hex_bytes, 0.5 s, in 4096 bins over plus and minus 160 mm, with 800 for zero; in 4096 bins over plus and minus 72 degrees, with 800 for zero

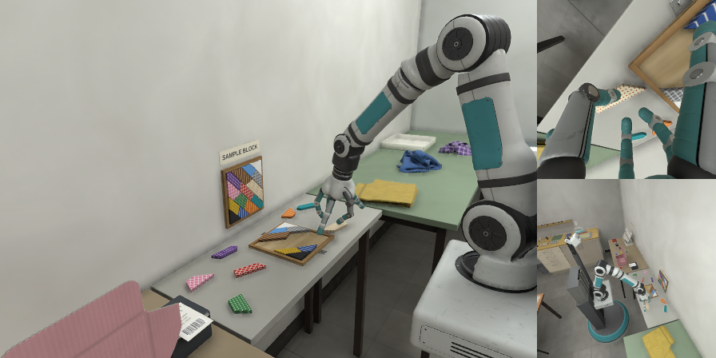R 187 488 1048, -14 97 20, -68 -24 69, 40, tips 0 -27 146, 113 -36 129, 16 23 147, -16 23 147, -112 -36 130. Base. Camera 542, -1 32 95, 100 4 0

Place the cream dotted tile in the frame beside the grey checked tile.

6EE81489F95A83D863C09800800800800800800800800800800800800800800800800800800
